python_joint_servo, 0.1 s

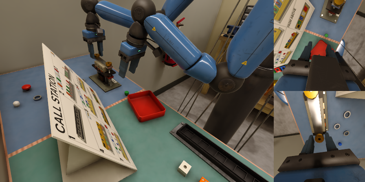R joints -10 33 74 0 -108 55, 616 -124 138, 0 0 -100, 71 70 0, 39. L joints -21 3 122 0 -111 -17, 441 74 157, 22 -9 -97, -61 -79 -7, 50. Torso joints 800. Base. Camera 404 579 440, -1 -80 -60, -100 -2 5
right.servo_j([-0.170, 0.582, 1.296, 0.000, -1.880, 0.964])
right.gripper.move(0.039)
left.servo_j([-0.374, 0.046, 2.134, 0.001, -1.945, -0.297])
left.gripper.move(0.050)
torso.move(0.800)
base.move(0.000, 0.000, 0.000)

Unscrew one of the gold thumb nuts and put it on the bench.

right.servo_j([-0.170, 0.583, 1.295, 0.002, -1.880, 1.439])
